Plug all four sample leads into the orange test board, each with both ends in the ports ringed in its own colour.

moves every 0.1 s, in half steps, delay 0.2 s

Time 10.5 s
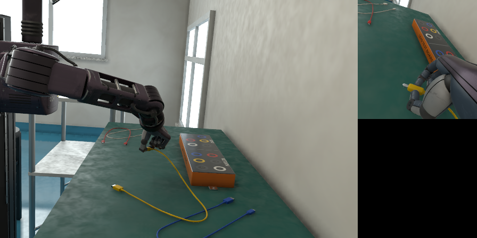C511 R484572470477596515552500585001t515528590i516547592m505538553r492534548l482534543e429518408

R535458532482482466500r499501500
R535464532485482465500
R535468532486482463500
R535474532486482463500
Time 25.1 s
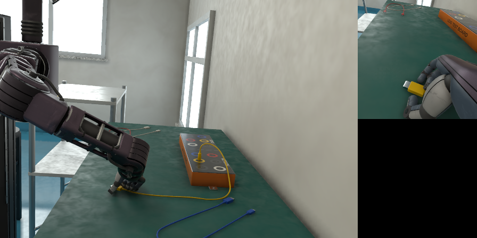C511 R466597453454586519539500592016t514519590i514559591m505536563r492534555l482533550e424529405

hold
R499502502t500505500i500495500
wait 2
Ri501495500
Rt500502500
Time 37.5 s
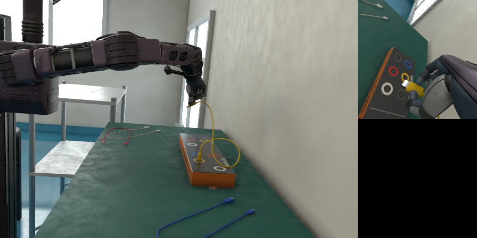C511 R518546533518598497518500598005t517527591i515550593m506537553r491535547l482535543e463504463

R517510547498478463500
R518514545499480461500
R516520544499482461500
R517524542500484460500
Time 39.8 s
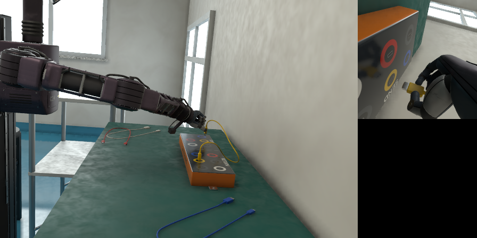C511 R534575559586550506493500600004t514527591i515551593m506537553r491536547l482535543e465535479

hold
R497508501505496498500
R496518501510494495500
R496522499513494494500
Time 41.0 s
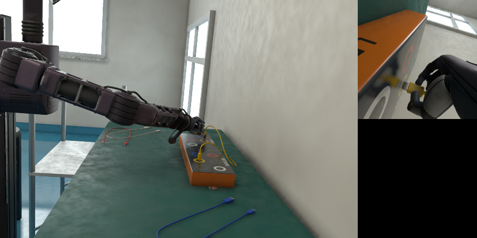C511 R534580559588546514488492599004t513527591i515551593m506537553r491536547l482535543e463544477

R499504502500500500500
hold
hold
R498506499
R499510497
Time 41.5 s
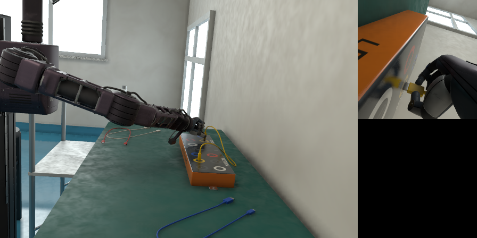C511 R534580559588545514488492599004t513528590i515552593m506537553r491536547l482535543e463545477

R499514497
R501516496
R501514496t507525482i507472473
hold
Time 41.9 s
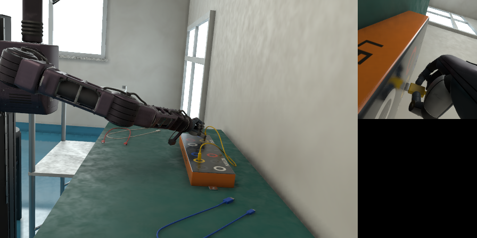C511 R534581559588545515488492599004t511528590i515552593m506537553r491536547l482535543e462546477

Rt508524484
R501508498
hold
hold
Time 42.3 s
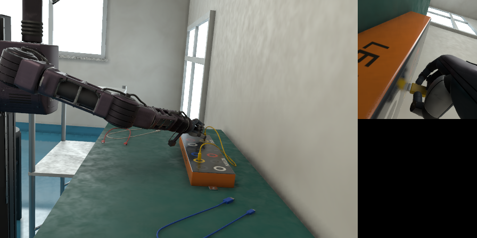C511 R534582559588545515488492599004t510529589i515553593m506537553r491536547l482535543e462547477

R501508496
R501510496
R500514494
R501516492
hold
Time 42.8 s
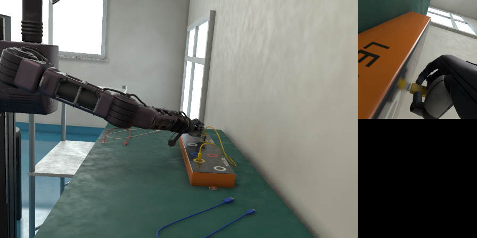C511 R534582559588545515488492599004t510529589i515553592m506537553r491536547l482535543e462547477

Rt509523485
hold
hold
hold
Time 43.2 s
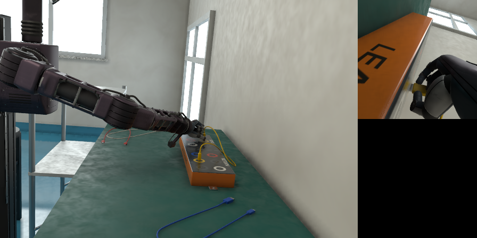C511 R534583559588545515488492599003t511529589i515554592m506537553r491536547l482535543e462547477

hold
hold
hold
hold
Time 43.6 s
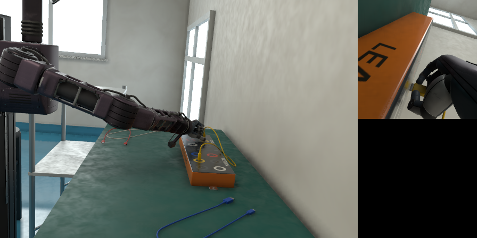C511 R534583558588545515488492599004t514528590i515553592m506537553r491536547l482535543e462547476

Rt505524483i508471475
hold
hold
R501512496499500504500
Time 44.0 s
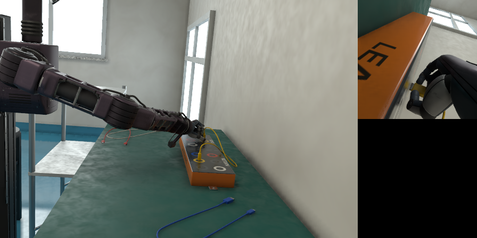C511 R534583558588545515488492599004t515528590i515553591m506537553r491536547l482535543e462547476

R501512496500500506500
R504514495499500508500
R503516492497502508500
R503516492498502506500
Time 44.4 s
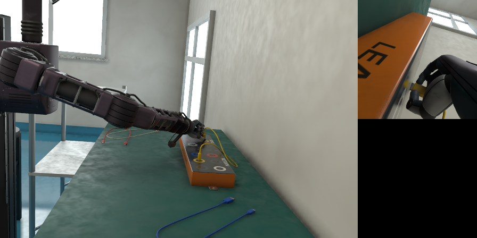C511 R534583558587547515487491599004t515528590i515553591m506537553r491536547l482535543e462546476

hold
hold
hold
R502508494t502517490i505478486
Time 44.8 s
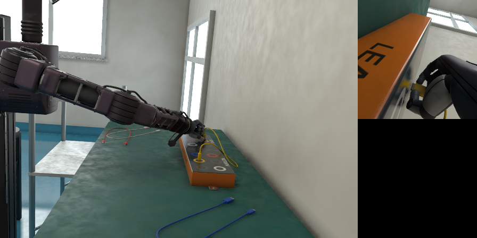C511 R534583558586549515488491599004t515529590i515554591m506537553r491536547l482535543e463544477

R502502494t500504498i501494498
R502500494t500498500i500501500
R504498495497502501500t500496500i500504500
R502484501494504500500t500495500i500504500
R501466509490504499500
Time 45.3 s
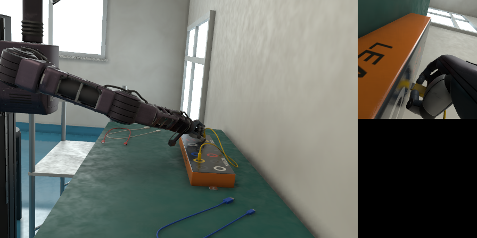C511 R534583558585550515488491599006t515528590i514555592m506537553r491536547l482535543e463543476

R499458515488504498500
R500462513488504498500t500498500i500499500m500499502r500500501l500500501
R499476508
Rm500500503r500499502l500499502
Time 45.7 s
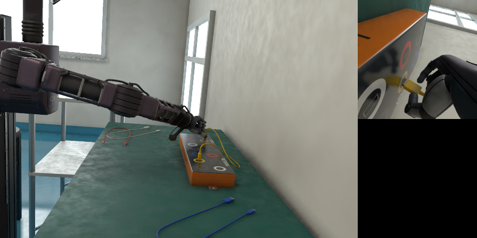C511 R535578558586550510491497600011t515523590i515558592m506537553r491536547l482535543e465538478

Rt499499500m500500505r500498503l501498502
Rt499500500m500500505r500498503l500499502
Rm500500505r500499505l501498503
Rt500505500i500495500m500500504r500500505l500499505
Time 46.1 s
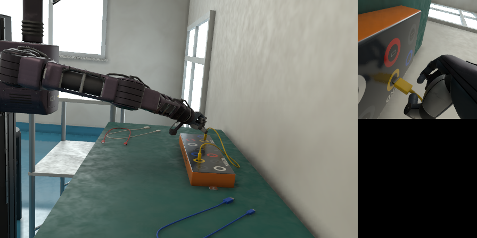C511 R535576559586550507492500600012t515522590i515557592m506536558r492534550l482533545e465534480

R499500497
Ri500495500
R499500496t500502500i501495500
R498502495i501495500
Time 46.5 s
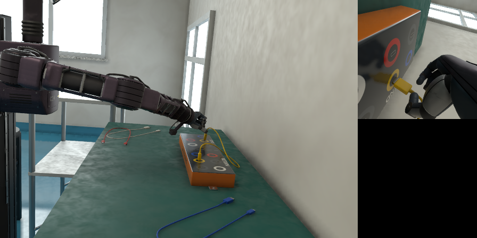C511 R535576559586550507492500600007t514525590i515553592m506536562r492534555l482532550e465534479

R498502495t500497500i500499500
R499504497t500503499i500496498m500500499r500500499l501501499
R498506499500502500500t501510496i502491495m500500497r500500498l501500498
R497508501t502516492i503486491r500500497l501500498
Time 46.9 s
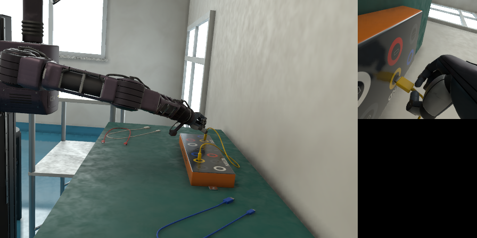C511 R535576558586550507492500600003t515527590i516548592m506536562r492534555l482532550e465534478

R498510506t502514493i502488493m500500497l501500498
R500512506t502512494i502491496m500500497r500500498l501500498
R499514508t501508497i501492497r500500498l501500498
R499518508t501507497i501495498m500500497r500500498l500500498
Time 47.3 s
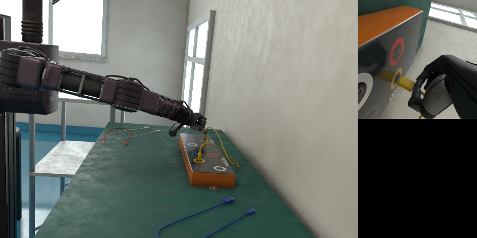C511 R535576558586550507493499600000t515533588i517542588m506536559r492534553l483533548e465536479

R499522508t500498502i499507503m499500505r500501503l500500503
R502524505i499508504l500501503
Ri499506502l500501503
R498500499r500500502l500500501
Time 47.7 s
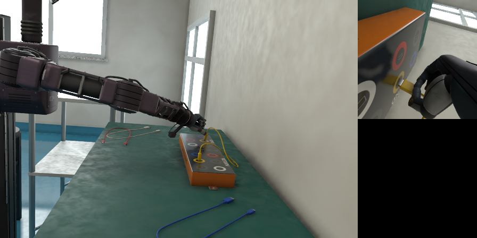C511 R535579559586550507493500600000t515533589i516542590m506536557r492534552l483533547e465537480

R497498501
Ri500499500
hold
hold
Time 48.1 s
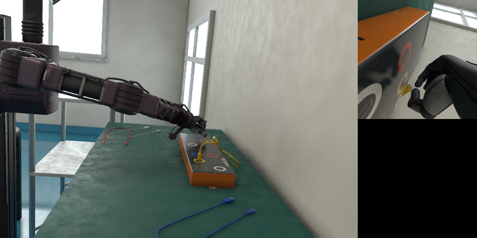C511 R535580559586550507493500600000t515531590i515548592m505536562r492534555l482533550e464538481

hold
hold
hold
hold
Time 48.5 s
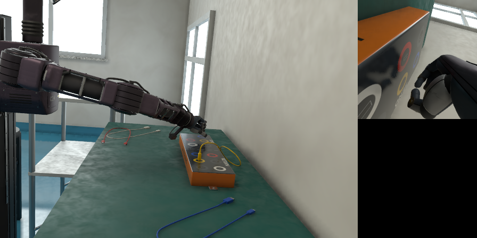C511 R535580560586550507493500600000t515531590i516548592m505536562r492534556l482533550e464538481

hold
hold
hold
hold
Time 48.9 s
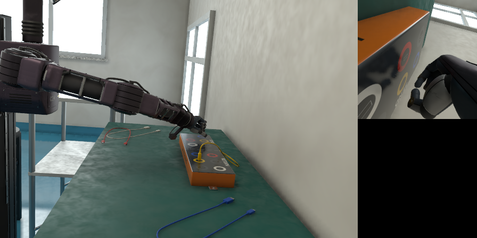C511 R535580559586550507493500600000t515531590i516548592m505536562r492534556l482533550e464538481

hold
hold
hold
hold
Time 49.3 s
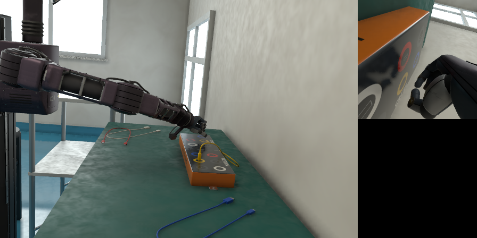C511 R535580559586550507493500600000t515531590i516548592m505536562r492534556l482533550e464538481

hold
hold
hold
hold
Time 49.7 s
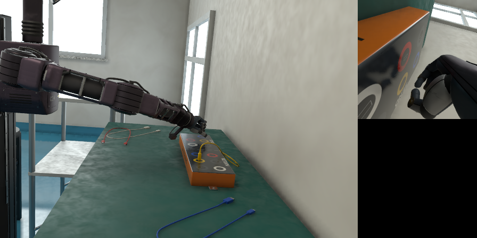C511 R535580559586550507493500600000t515531590i516548592m505536562r492534556l482533550e464538481

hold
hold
R493472502499500502500t500491500i499510500
R488444504t498481501i497520499
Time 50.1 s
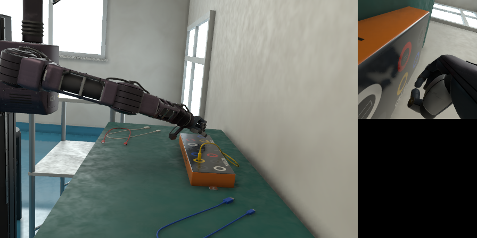C511 R535580559586550507493500600000t515531590i516548592m505536562r492534556l482533550e464538481

R480426508499500504500
R477432511501500504500t498488501
R482456509t499495499
R492482504499500502500i500501500
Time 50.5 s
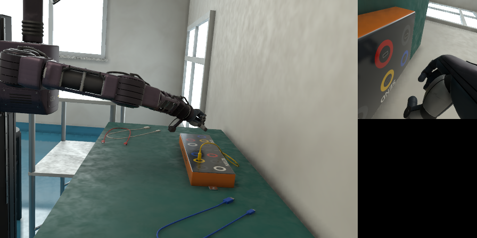C511 R533570560585552506493500600024t513514591i513566591m505536562r492534556l482533550e466528479

hold
hold
hold
hold
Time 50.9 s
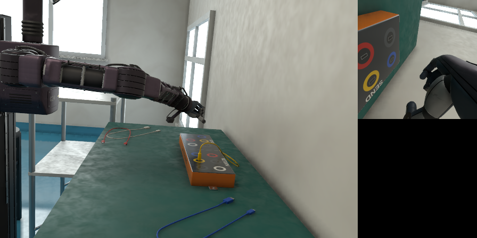C511 R531566561585553506493500600028t513511591i513568591m505536562r492534556l482533550e466526478

R498498499
hold
R499498497 B500500501
R499500496 B500500503
R500500494500502500500 B501500504
R499500491 B501500504
R500500487500502500500 B501500505
R501498485500502500500 B500500506
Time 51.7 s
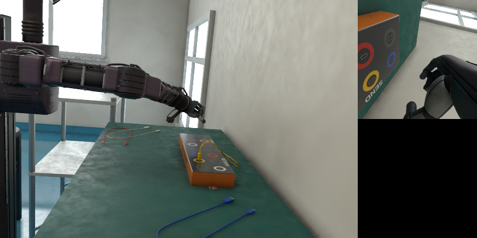C511 R531566561585553506493500600028t513511590i513568591m505536562r492534556l482533550e467526478

R501498485500504500500 B501500507
R502498484 B501500507
R501500479500504500500 B501501508
R502498477500504500500 B501501510
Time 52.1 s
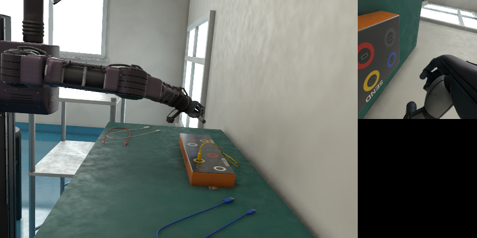C511 R531566561585553507492500600028t513511591i513568591m505536562r492534556l482533550e467526478

R500498477500504500500 B501500511
R503498473499504497500 B501500511
R504500470500506500500 B502500512
R504500470500506500500 B502500513
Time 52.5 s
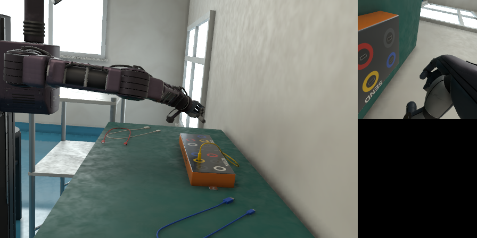C511 R531566561584553507492500600028t513511590i513568591m505536562r492534556l482533550e469527477

R504500470500506500500 B502500513
R504498465500506500500 B502501514
R503498463500506500500 B502501515
R505500463500508500500 B502500516
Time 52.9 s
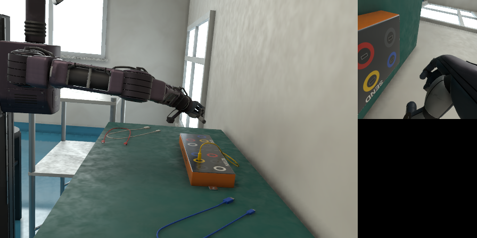C511 R532566561585553507492500600028t513511590i513568591m505536562r492534556l482533550e472528475

R505500462498508499500 B502500517
R505498457500508500500 B502500518
R505498457500508500500 B502501518
R505498455500508500500 B502501518
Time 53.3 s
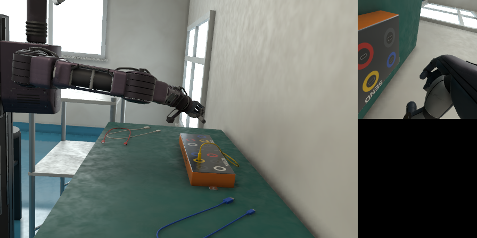C511 R531566561585553506493500600028t513511591i513568591m505536562r492534556l482533550e474528475

R505500455498508499500e496494463 B502501519
R506500453500508500500e496494463 B502500520
R507498451500508500500 B503500520
R508498448500510500500 B503500521
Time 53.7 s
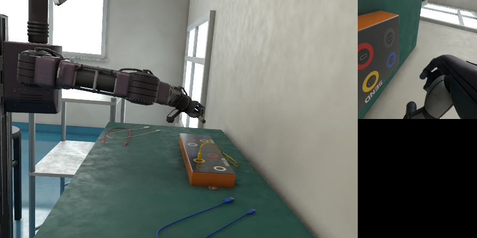C511 R531566561585553507492500600028t513511590i513568591m505536562r492534556l482533550e477528474

R505500449500510500500 B503501521
R506498447500510500500 B503501522
R506498447498510499500 B503501522
R507498445498510499500 B502500524
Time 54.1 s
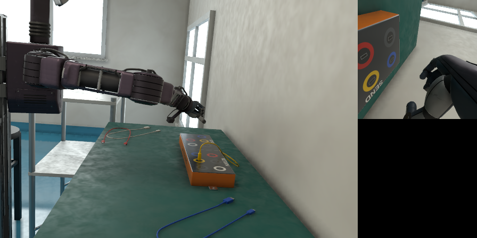C511 R531566561584553507492499600028t513511590i513568591m505536562r492534556l482533550e480528473

R507500443500510500500 B502500524
R508498441500510500500 B503501524
R508498441500510500500 B503501523
R507500443500510500500 B503501524
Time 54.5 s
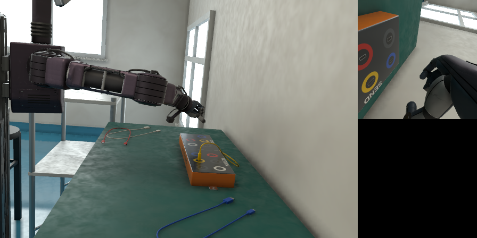C511 R531566561584553507492500600028t513511590i513568591m505536562r492534556l482533550e482529472

R507500439500512500500 B503500525
R507498439500512500500 B503500525
R509498439500512500500e488496455 B503501525
R509498439499510497500e488492455 B503501525
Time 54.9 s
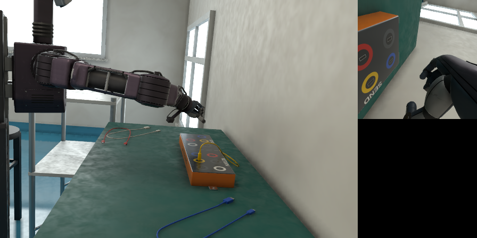C511 R531566562584553507492500600028t513511590i513568591m505536562r492534556l482533550e484529472

R507498439499510497500 B504501526
R508500437500512500500 B504500526
R510500436500512500500 B503501525
R509500438500512500500 B503501525
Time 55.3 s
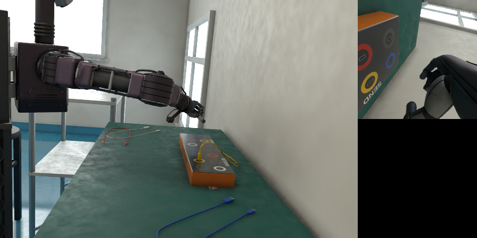C511 R531566562585552507492500600028t513511590i513568591m505536562r492534556l482533550e487528471

R505496438500510500500 B503501526
R507498439500510500500 B503500526
R509500438500512500500 B503500526
R509500438500512500500 B503501525
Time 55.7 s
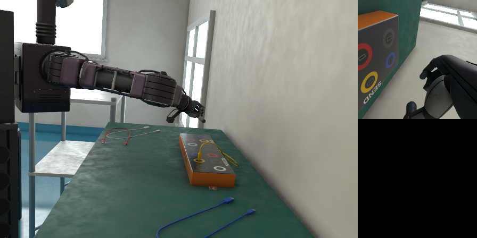C511 R531566562585553507492500600028t513511590i513568591m505536562r492534556l482533550e488528471

R508498437498512499500 B503501525
R507498439498510499500 B503501525
R509498439500510500500 B503500525
R509500439500512500500 B503500525
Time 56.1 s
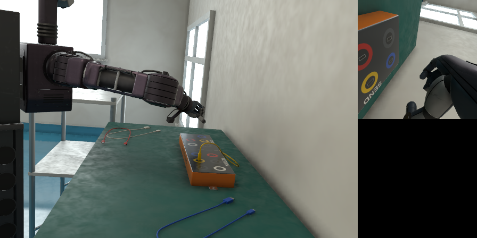C511 R531566562585553507492500600028t513511590i513568591m505536562r492534556l482533550e489528471

R509500439500512500500 B503501525
R508500441500510500500 B503501524
R507498443500510500500 B503501524
R507498443500510500500 B503500523
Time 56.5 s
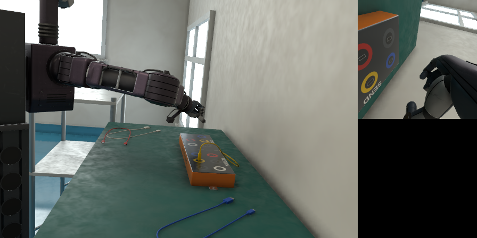C511 R531566562585553507492500600028t513511590i513568591m505536562r492534556l482533550e490527471

R507500443500510500500 B503500523
R507500443498510499500 B503501523
R507500445498510499500 B503501523
R508498448500510500500 B503501522
